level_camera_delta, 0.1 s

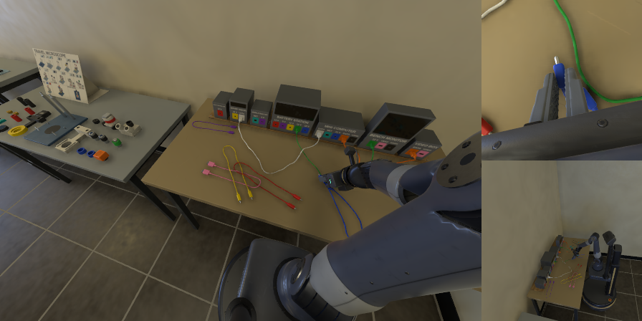R 335 554 337, -14 87 47, 96 0 29, 11. Base. Camera 593, 0 79 61, 100 0 0

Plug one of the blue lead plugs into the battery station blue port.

R501484500500500500489 B500500500
